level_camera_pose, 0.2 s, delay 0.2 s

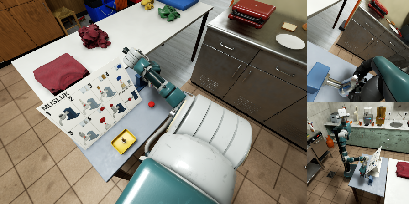R -13 584 549, 0 100 1, 78 -1 63, 34, tips 15 20 124, 23 69 126, 6 68 125, -10 43 56, -22 42 51. Base. Head -57 57. Camera 729, 0 84 54, 100 0 0
R497646387500600501578499563034t500500500i500500500m500500500r500500500l500500500 B500500500 E500500

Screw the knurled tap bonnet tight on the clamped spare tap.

R496646387500600500554500584039t500497500i500503500m500502500r500499500
